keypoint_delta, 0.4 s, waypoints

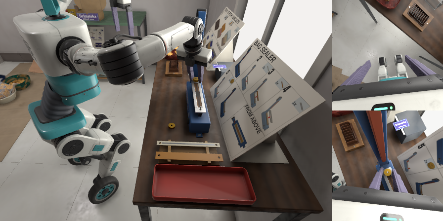R 139 404 683, 22 92 32, 83 0 -55, 33. L -223 294 977, 0 100 0, 67 0 -74, 128. Base. Camera 504, 1 66 75, 100 -1 0

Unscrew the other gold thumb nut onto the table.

R479499529572499467508500422 L500500500500499500500499500 B500500500
